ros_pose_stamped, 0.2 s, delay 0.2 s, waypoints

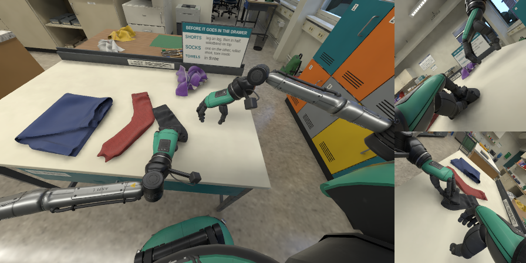R 478 -202 850, -1 -1 -100, 46 89 -1, 54, tips 15 12 125, 21 81 125, 4 81 125, -13 82 122, -27 83 110. L 463 -52 802, 60 -22 -77, -72 26 -64, 2, tips 16 -36 125, 22 -53 127, 8 -53 126, -13 -49 122, -28 -49 109. Base. Head -17 41. Camera 162 -25 1226, 58 -22 -79, -29 -96 6
right_pose: {position: {x: 0.4780, y: -0.2016, z: 0.8503}, orientation: {x: -0.238, y: -0.971, z: 0.003, w: 0.002}}
right_gripper: {position: 0.0538}
right_thumb: {thumb_x: 0.0148, thumb_y: 0.0124, thumb_z: 0.1245}
right_index: {index_x: 0.0206, index_y: 0.0811, index_z: 0.1254}
right_middle: {middle_x: 0.0043, middle_y: 0.0812, middle_z: 0.1253}
right_ring: {ring_x: -0.0125, ring_y: 0.0819, ring_z: 0.1217}
right_little: {little_x: -0.0271, little_y: 0.0832, little_z: 0.1097}
left_pose: {position: {x: 0.4633, y: -0.0518, z: 0.8018}, orientation: {x: -0.539, y: 0.770, z: -0.278, w: 0.196}}
left_gripper: {position: 0.0023}
left_thumb: {thumb_x: 0.0164, thumb_y: -0.0361, thumb_z: 0.1251}
left_index: {index_x: 0.0220, index_y: -0.0535, index_z: 0.1266}
left_middle: {middle_x: 0.0079, middle_y: -0.0534, middle_z: 0.1260}
left_ring: {ring_x: -0.0127, ring_y: -0.0486, ring_z: 0.1219}
left_little: {little_x: -0.0279, little_y: -0.0491, little_z: 0.1091}
base: {forward: 0.0000, left: 0.0000, turn_left: 0.000}
head: {pan: -0.300, tilt: 0.720}

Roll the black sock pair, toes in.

right_pose: {position: {x: 0.4782, y: -0.2017, z: 0.8503}, orientation: {x: -0.238, y: -0.971, z: 0.003, w: 0.003}}
right_gripper: {position: 0.0535}
right_thumb: {thumb_x: 0.0146, thumb_y: 0.0132, thumb_z: 0.1247}
right_middle: {middle_x: 0.0043, middle_y: 0.0813, middle_z: 0.1253}
right_little: {little_x: -0.0270, little_y: 0.0834, little_z: 0.1096}
left_pose: {position: {x: 0.4618, y: -0.0523, z: 0.8040}, orientation: {x: -0.550, y: 0.770, z: -0.263, w: 0.189}}
left_gripper: {position: 0.0000}
left_thumb: {thumb_x: 0.0203, thumb_y: -0.0761, thumb_z: 0.1033}
left_index: {index_x: 0.0185, index_y: -0.0283, index_z: 0.1145}
left_middle: {middle_x: 0.0053, middle_y: -0.0405, middle_z: 0.1188}
left_ring: {ring_x: -0.0123, ring_y: -0.0479, ring_z: 0.1212}
left_little: {little_x: -0.0277, little_y: -0.0494, little_z: 0.1091}
base: {forward: 0.0002, left: 0.0005, turn_left: 0.000}
